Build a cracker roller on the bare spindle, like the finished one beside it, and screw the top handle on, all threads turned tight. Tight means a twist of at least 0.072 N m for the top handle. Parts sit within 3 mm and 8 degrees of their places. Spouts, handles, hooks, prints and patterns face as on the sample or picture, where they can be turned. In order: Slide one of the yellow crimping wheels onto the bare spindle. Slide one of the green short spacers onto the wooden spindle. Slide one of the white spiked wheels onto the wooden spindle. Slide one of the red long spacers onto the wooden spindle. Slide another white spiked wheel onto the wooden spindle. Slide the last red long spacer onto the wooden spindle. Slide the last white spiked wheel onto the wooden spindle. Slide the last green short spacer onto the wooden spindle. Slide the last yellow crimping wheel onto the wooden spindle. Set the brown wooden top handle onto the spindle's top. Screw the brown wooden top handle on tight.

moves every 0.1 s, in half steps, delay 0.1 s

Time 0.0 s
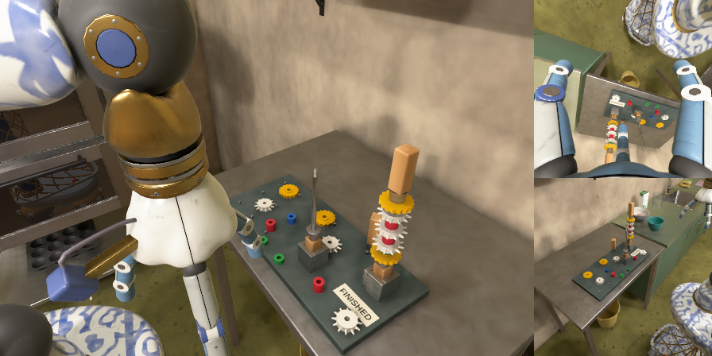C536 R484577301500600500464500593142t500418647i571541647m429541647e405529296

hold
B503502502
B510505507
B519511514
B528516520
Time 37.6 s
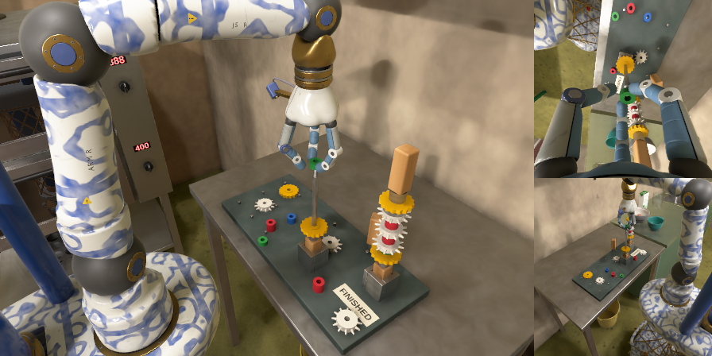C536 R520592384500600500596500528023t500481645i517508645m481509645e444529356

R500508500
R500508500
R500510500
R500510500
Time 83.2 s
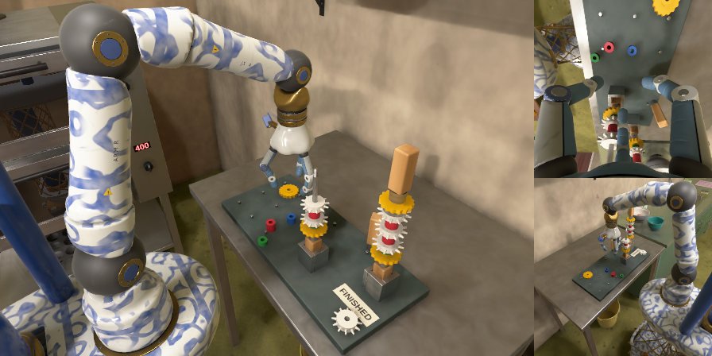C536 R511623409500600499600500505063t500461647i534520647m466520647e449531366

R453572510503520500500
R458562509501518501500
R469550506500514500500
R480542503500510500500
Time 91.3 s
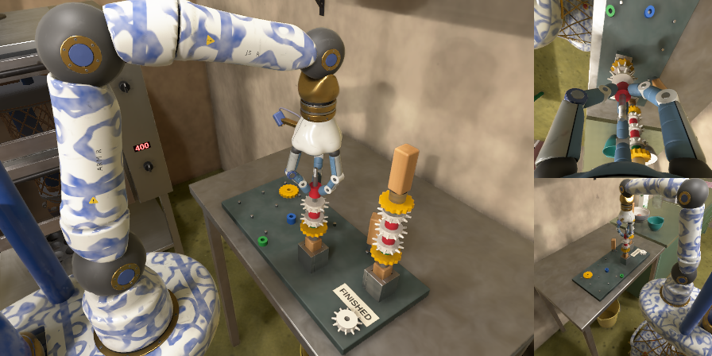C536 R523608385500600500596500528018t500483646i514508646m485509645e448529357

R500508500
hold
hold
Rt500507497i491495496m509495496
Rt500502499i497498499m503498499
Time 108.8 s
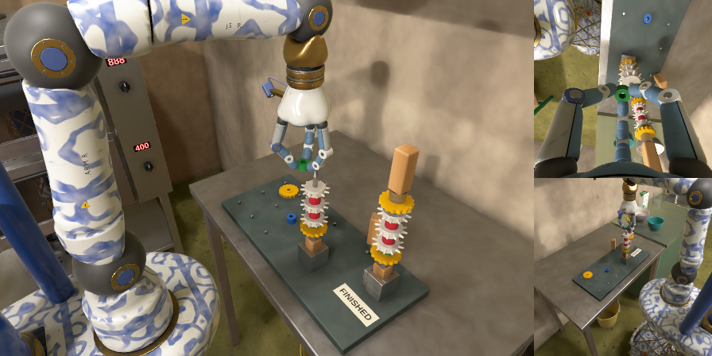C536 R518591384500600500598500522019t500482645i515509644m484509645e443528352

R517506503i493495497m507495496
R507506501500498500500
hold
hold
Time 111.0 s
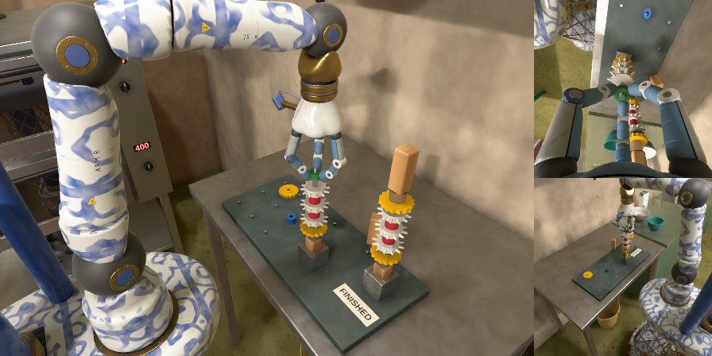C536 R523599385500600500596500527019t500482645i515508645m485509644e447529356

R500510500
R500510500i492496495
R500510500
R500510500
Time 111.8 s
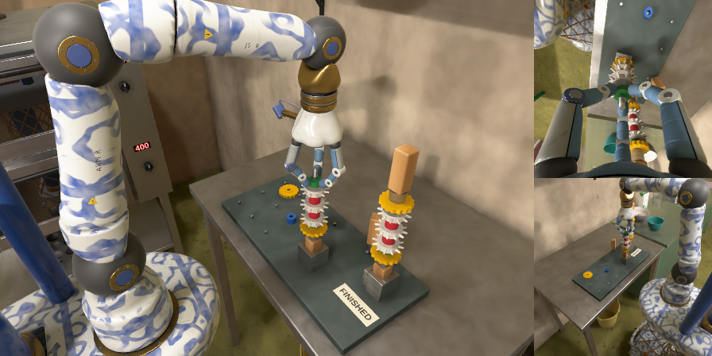C536 R523603385500600500596500527019t500482645i514508644m485509644e448529356

R500508500
hold
R500500500
hold
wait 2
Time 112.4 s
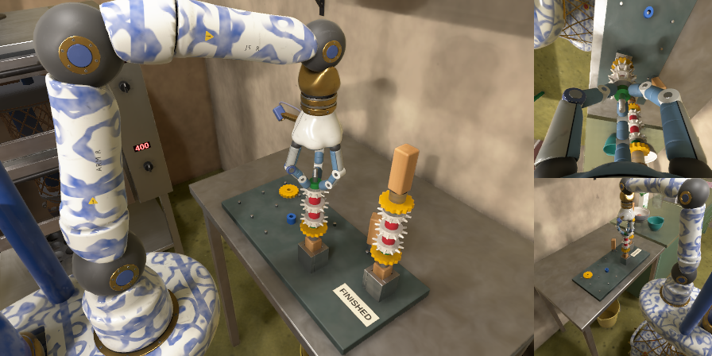C536 R523604385500600500596500527019t500482645i515509644m484508644e448529356

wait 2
Rt500504498i496497498m504497498
Rt500501500i499499500m501500500
Rt500499500i501500500m499500500
R500498500t500499500i501501500m499501500
R500488500t500498500i502501500m498501500
R501476504t500497500i502501500m498501500
R502474521500504500500t500492501i507504501m493504501
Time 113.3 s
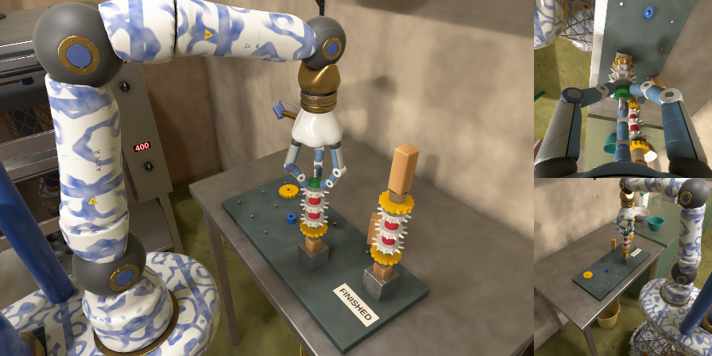C536 R523602385500600500596500527024t500479645i517510645m482510644e447529356

R502480544500508500500t500486501i513507502m487508502
R503500568500510500500t500483501i516509502m484509502
R501524582500514500500i513507501m488507501
R493546583500518500500t500493500
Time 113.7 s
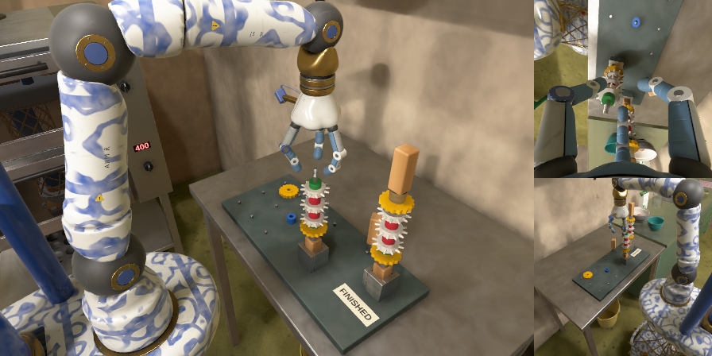C536 R523600396500600500598500521056t500463647i530518647m469518646e450530360

R486560579501518499500
R484566574501518499500
R482568572501518499500
R482570572501518499500
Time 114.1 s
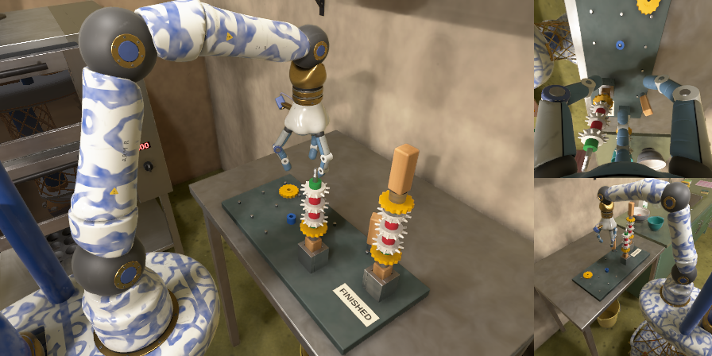C536 R521613413500600499600500507066t500459647i535521647m465520646e454533369

R481568574503518500500
R482568572501518501500
R484570571500518500500
R484568571501518499500
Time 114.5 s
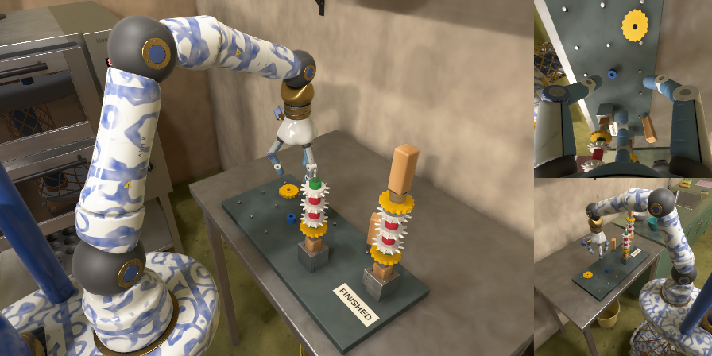C536 R517629429499600499600500493066t500458647i535521647m465520646e457538379

R483564568501518499500
R483554562501516499500
R486546557503514500500
R490540541503510500500
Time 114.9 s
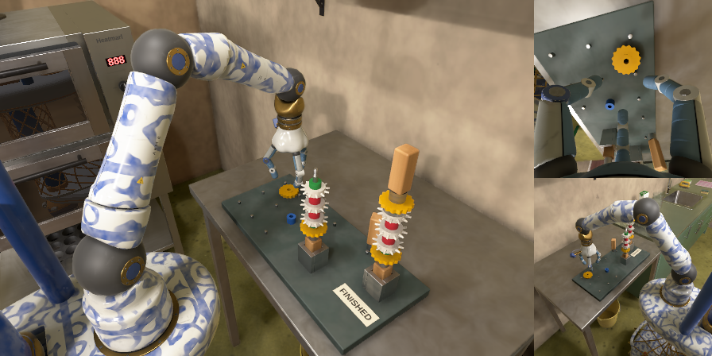C536 R513642444500600499598500481066t500458647i535521647m465520646e460545391

R493536527501506499500
R496526513
R500518506
hold
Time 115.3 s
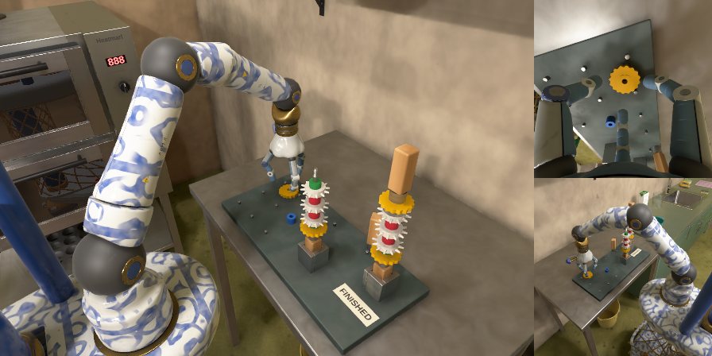C536 R512649449500600500597500477066t500458647i535521647m465520646e461549397

R500502500
hold
R500500500500502500500
hold
hold
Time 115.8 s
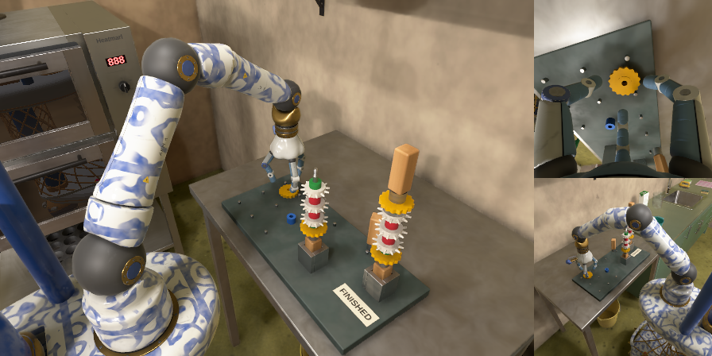C536 R512650449500600500597500476066t500458647i535521647m465520646e461550397

hold
R501512501
R503524503
R503530503
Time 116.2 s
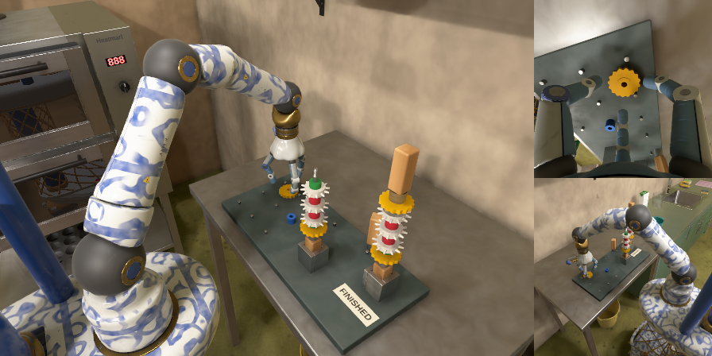C536 R512652449500600500597500476066t500458647i535521647m465520646e462550398

R501530501
R500526500
R500518500
hold
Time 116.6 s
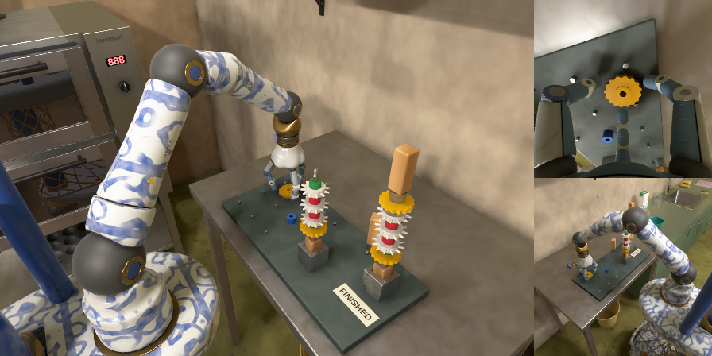C536 R512658450500600500597500476066t500458647i535521647m465520646e463553400

hold
hold
Rt500505500i495497500m505497500
Rt500511500i490494500m510495500
Rt500512500i490494500m510494500
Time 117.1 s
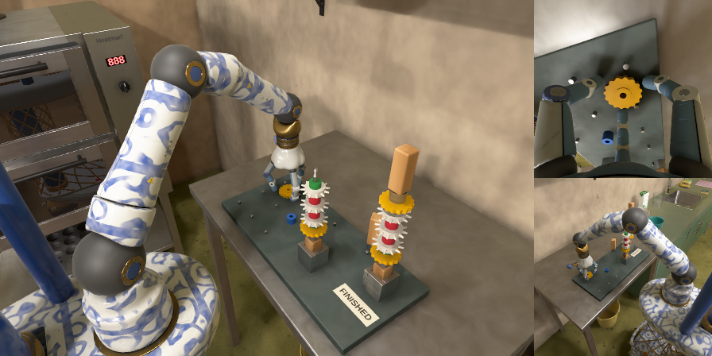C536 R512658450500600500597500476060t500461647i533519647m467519646e463553400

Rt500502499i497498499m503498499
Rt500504498i493496497m507496497
Rt500509497i488493495m512493495
R500492500t500510497i487493495m513492495
R500478500
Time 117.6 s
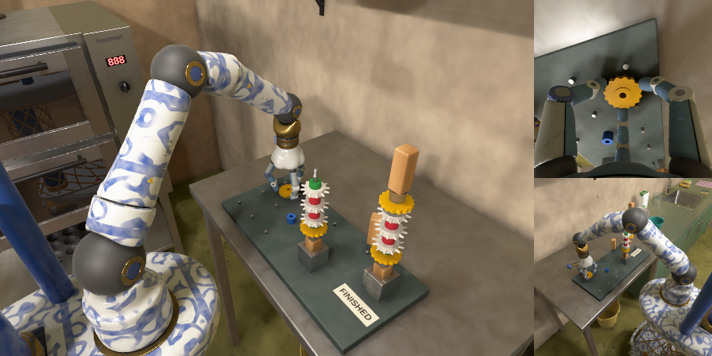C536 R512658450500600500597500476052t500465646i529516646m471517646e463553400

R501464490500498500500i488494496m512493496
R504450473500494500500
R507438456500492500500
R509430439500490500500
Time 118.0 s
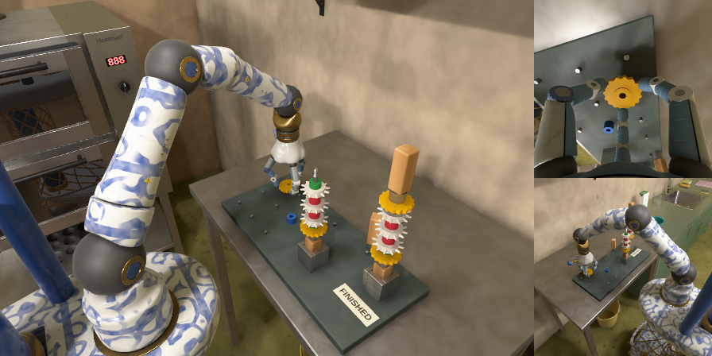C536 R513651447501600500598499478051t500466646i529516646m471517646e462550397

R512424431499488501500
R512420428499486501500
R511418429499486501500
R511416429500488500500
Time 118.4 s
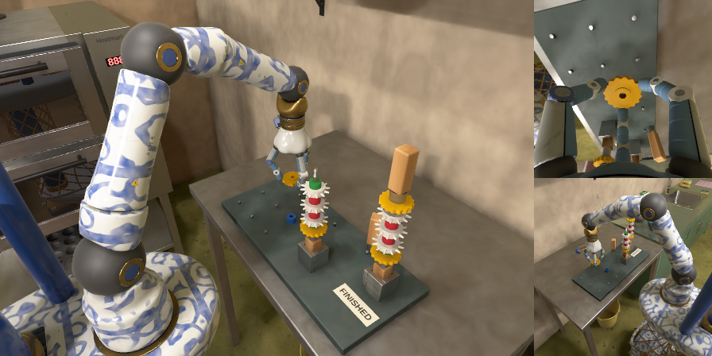C536 R515635433500600500599500486051t500466646i529516646m471517646e458540384

R511418429500488500500
R512420428499486501500
R514418426499486501500
R514416429499488501500
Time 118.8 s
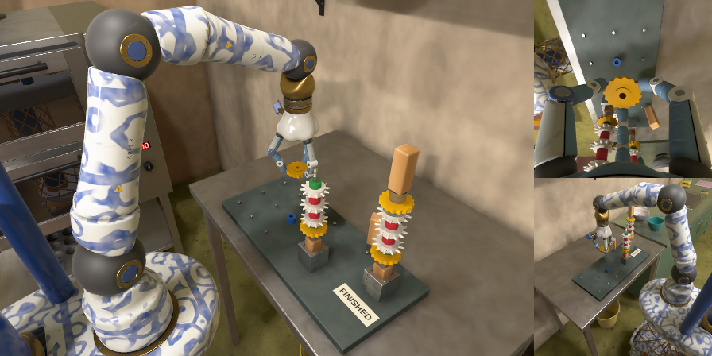C536 R517617418500600501600500496051t500466646i529516646m471517646e454533371

R512416431497488500500
R512418431497486500500
R511430429499488501500
R511446429499490501500
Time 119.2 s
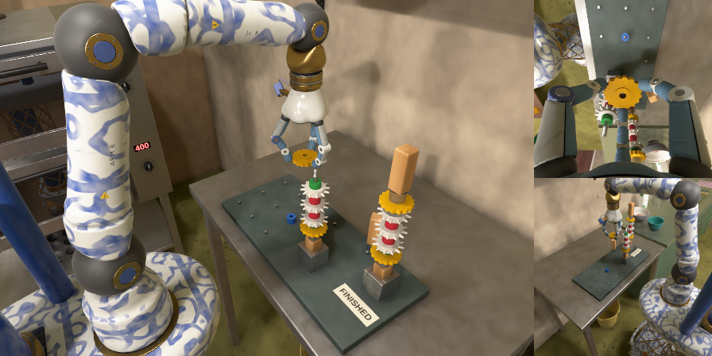C536 R520599402500600501600500506051t500466646i529516646m471517646e449530361

R511466435499490501500
R510480445499492499500
R507492459
R503502475499498501500
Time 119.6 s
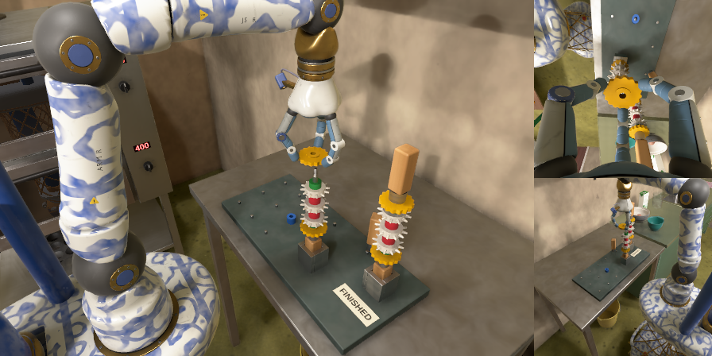C536 R522591388500600501599500513051t500466646i529516646m471517646e447529356

R501508487499498501500
hold
hold
hold
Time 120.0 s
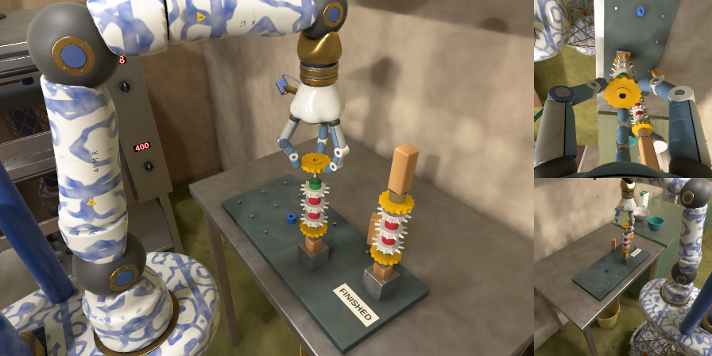C536 R522591384500600500599500515051t500466646i529516646m471517646e446529355

hold
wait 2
R500502500
R501506501t500510497m512492496
R501506501
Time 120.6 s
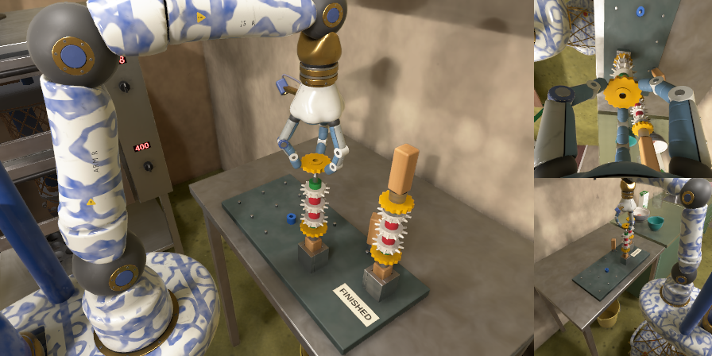C536 R522592384500600500599500515051t500466646i529516646m471517646e447529355

R501506501
R500508500
R500510500
R500510500
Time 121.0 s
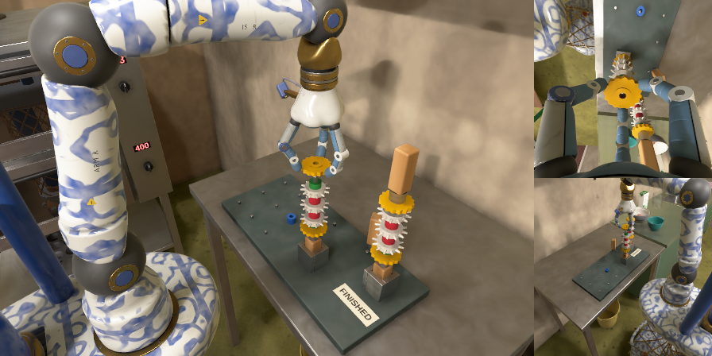C536 R523594385500600500599500515051t500466646i529516646m471517646e447529355

R500510500
R500510500
R500510500
R500510500
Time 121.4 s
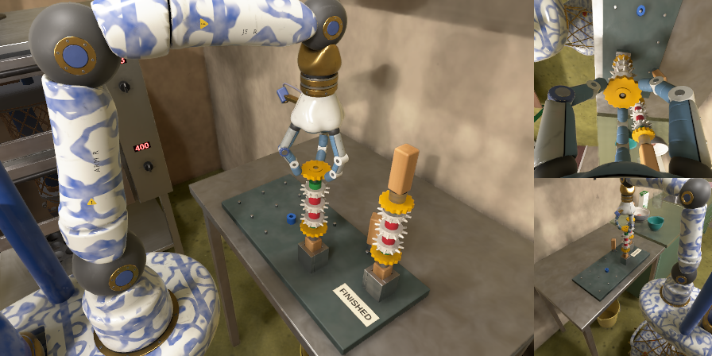C536 R523596385500600500599500515051t500466646i529516646m471517646e447529355

R500512500
R500512500
R500510500
R500510500
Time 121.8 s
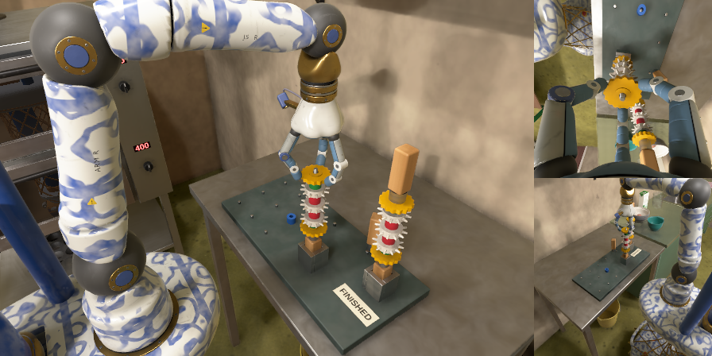C536 R523599385500600500599500515051t500466646i529516646m471517646e447529355

R500510500
R500510500
R500510500
hold
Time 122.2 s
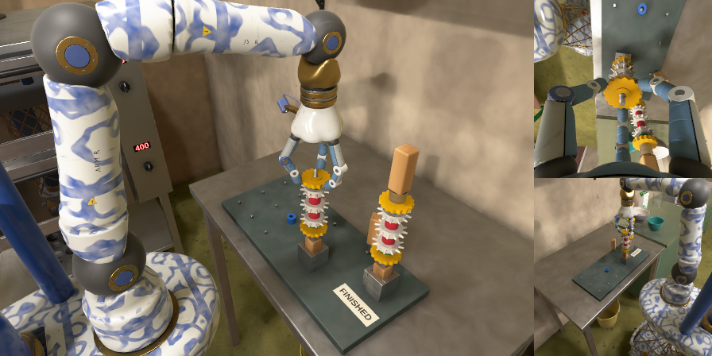C536 R523601385500600500599500515051t500466646i529517646m471517646e447529356

R500498500
hold
hold
hold
Ri489493497
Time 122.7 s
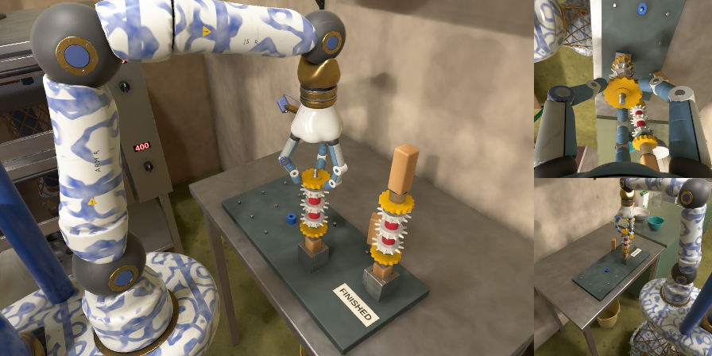C536 R523601385500600500599500515051t500466646i528517646m471517646e447529356

hold
Rt500506498i493496498m507495498
Rt500501500i498499500m501499500
Rt500499500i500501500m499500500
Rt500499500i501501500m499501500
R500496500t500498500i502501500m499501500
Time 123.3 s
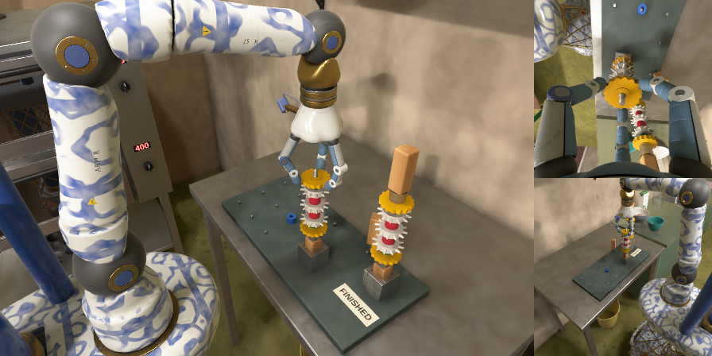C536 R523601385500600500599500515054t500464646i530517646m469517646e447529356

R500484500t500498500m498501500
R503472497500496500500t500498500i502501500
R511470491500488500500i502501500m498501500
R521478487500478500500t500499500i502501500
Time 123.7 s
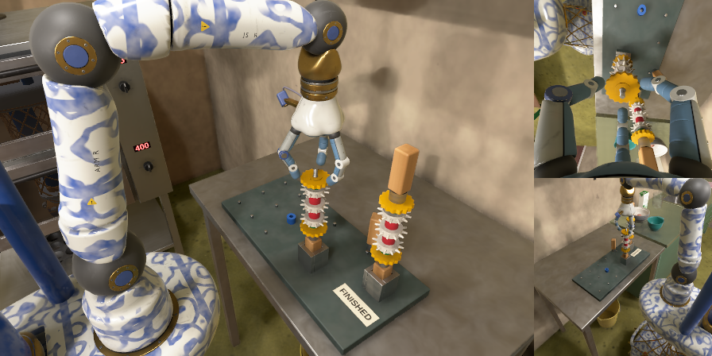C536 R523596384500600500599500517058t500462646i532518646m467518646e447529355

R527492484500470500500t500499500i502501500m499501500
R531502483500468500500
R532506487500468500500
R532506493500468500500
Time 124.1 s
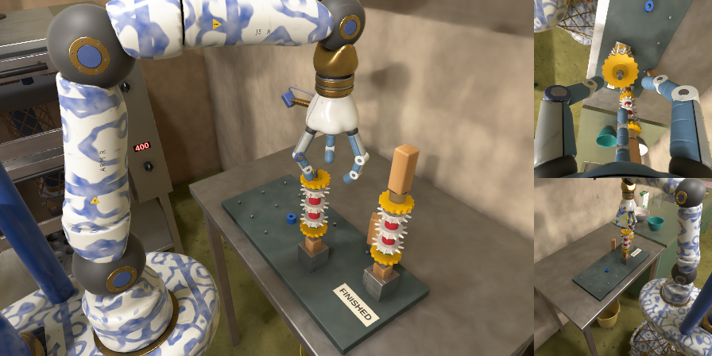C536 R529595381500600500592500538061t500461646i534519646m466519646e451530357

R533508498500470500500
R533512504501468499500
R533520510501466499500
R533530515500466500500
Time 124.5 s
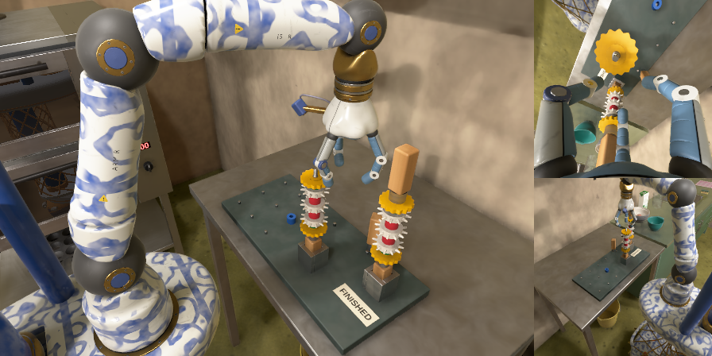C536 R536597381500600500580500560062t500461646i534519646m466519646e457532360

R530540521499464499500
R528542522500462497500
R527540521501462499500
R530538521500462500500
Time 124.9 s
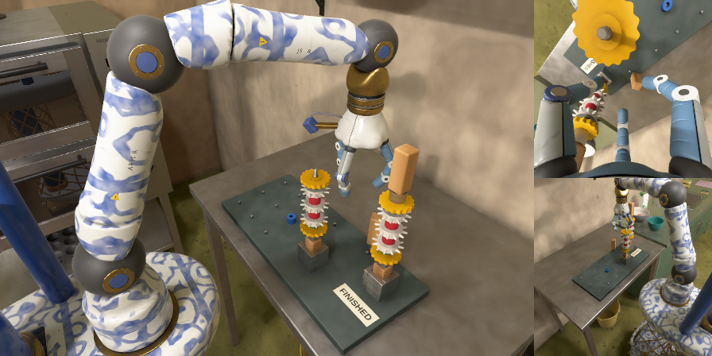C536 R543606385500600500561500580062t500461646i534519646m466519646e464535364

R530538521500464500500
R530538524501464499500
R530542524501462499500
R530544524501462499500
